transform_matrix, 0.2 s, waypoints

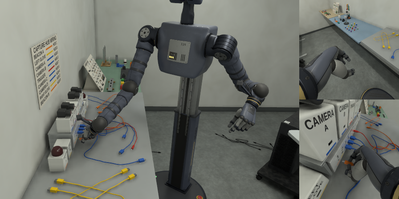R 528 -336 26, 32 -39 -87, -78 -62 -1, 0, tips 17 35 106, 19 56 108, 5 40 64, -9 38 59, -21 38 54. L 265 371 240, 19 -49 -85, -93 -37 0, 17, tips 15 -24 124, 15 -69 125, 6 -43 74, -10 -40 66, -22 -39 59. Base. Camera 1280 556 776, -78 -48 -40, -55 84 5
right matrix: 0.535 -0.784 0.315 0.528 -0.680 -0.621 -0.390 -0.336 0.501 -0.006 -0.865 0.026; gripper: 0.000; thumb: 0.017 0.035 0.106; index: 0.019 0.056 0.108; middle: 0.005 0.040 0.064; ring: -0.009 0.038 0.059; little: -0.021 0.038 0.054
left matrix: 0.314 -0.930 0.192 0.265 -0.792 -0.368 -0.486 0.371 0.523 0.000 -0.852 0.240; gripper: 0.017; thumb: 0.015 -0.024 0.124; index: 0.015 -0.069 0.125; middle: 0.006 -0.043 0.074; ring: -0.010 -0.040 0.066; little: -0.022 -0.039 0.059
base: 0.000 0.000 0.000

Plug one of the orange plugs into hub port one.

right matrix: 0.534 -0.789 0.304 0.529 -0.685 -0.614 -0.392 -0.338 0.497 0.001 -0.868 0.025; thumb: 0.021 0.056 0.092; index: 0.024 0.035 0.092; middle: 0.006 0.041 0.064; ring: -0.010 0.037 0.058; little: -0.020 0.038 0.055
left gripper: 0.016; ring: -0.010 -0.040 0.065; little: -0.021 -0.039 0.059
